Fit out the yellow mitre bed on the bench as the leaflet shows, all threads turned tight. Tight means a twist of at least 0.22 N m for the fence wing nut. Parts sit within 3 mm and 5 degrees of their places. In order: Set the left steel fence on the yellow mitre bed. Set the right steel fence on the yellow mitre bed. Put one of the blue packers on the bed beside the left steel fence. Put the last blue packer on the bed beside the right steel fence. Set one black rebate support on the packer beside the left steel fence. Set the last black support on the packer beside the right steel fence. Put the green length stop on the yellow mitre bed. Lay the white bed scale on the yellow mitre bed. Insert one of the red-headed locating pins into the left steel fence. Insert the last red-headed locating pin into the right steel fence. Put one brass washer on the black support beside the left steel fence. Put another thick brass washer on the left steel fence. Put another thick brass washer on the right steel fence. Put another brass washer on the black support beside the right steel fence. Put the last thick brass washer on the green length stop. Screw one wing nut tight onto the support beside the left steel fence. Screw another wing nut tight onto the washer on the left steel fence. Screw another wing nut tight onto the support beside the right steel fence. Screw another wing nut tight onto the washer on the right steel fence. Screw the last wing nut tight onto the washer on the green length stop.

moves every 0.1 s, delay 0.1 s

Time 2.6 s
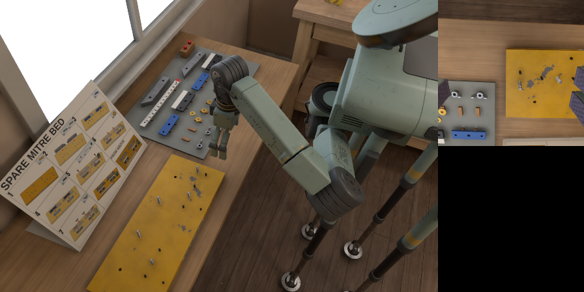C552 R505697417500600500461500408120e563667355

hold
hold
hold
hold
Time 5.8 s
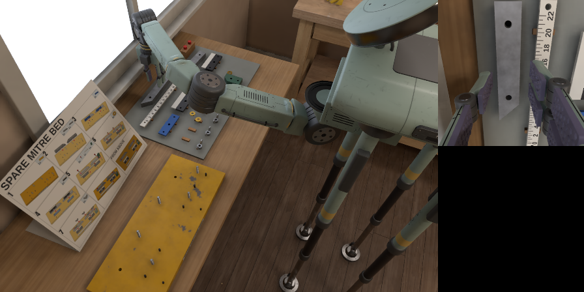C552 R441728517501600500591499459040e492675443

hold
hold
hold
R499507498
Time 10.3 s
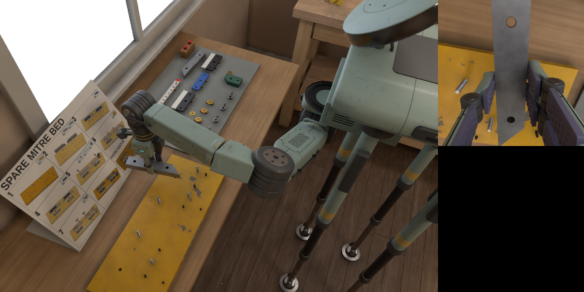C552 R450722410500600500515500599032e529668369

R491499449500459500500
R489499449500459500500
R488499448499461500500
R489499449499463501500
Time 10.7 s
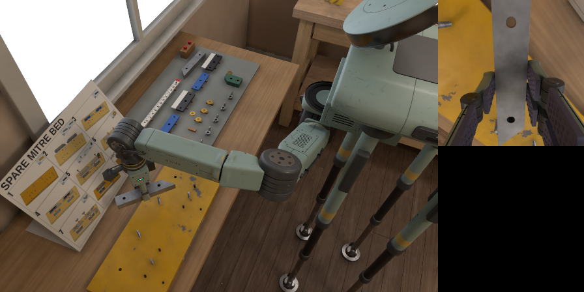C552 R446722387501600501453499588032e533667367

R489498450499465501500
R489499449499467500500
R489501452499472500500
R491504459499479500500
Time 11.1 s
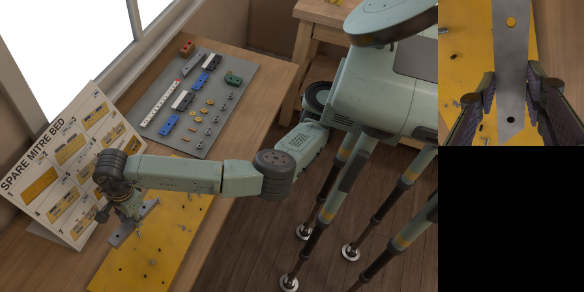C552 R441722364500600501415500553032e531668367

R493506472499489500500
R495508483
R497506493
hold
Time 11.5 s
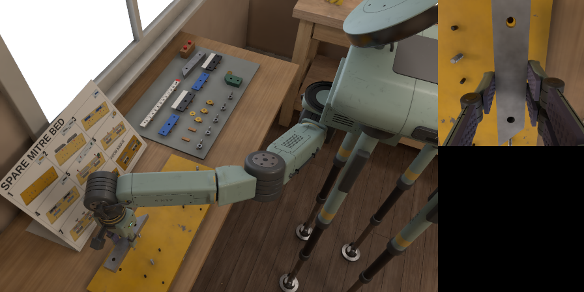C552 R438725353501600500408500540032e526672369

R500499500500500501500
hold
hold
R501503502
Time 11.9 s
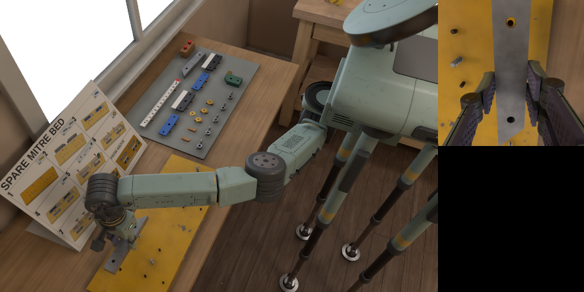C552 R438725352500600500408500540032e527672369

R502508502
R502509501
R501508501
R500508500
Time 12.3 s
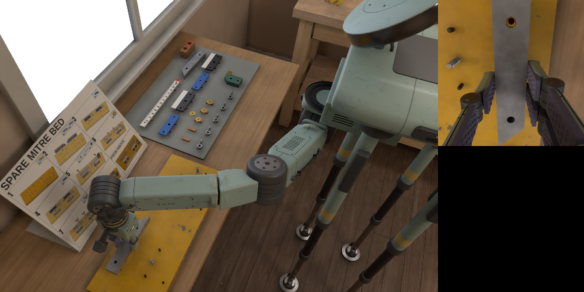C552 R439728353500600500408500540032e528673368

R500510500
R500512500
R500513500
R500512500
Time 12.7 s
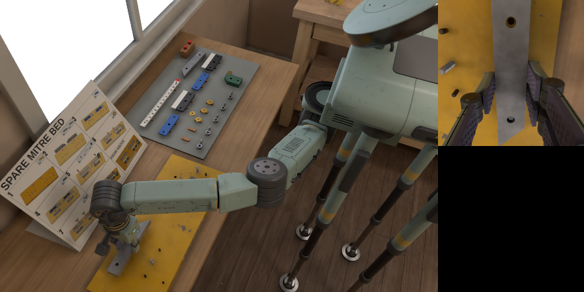C552 R438734353500600500408500540032e528675367

R501509500
R501505500
hold
hold
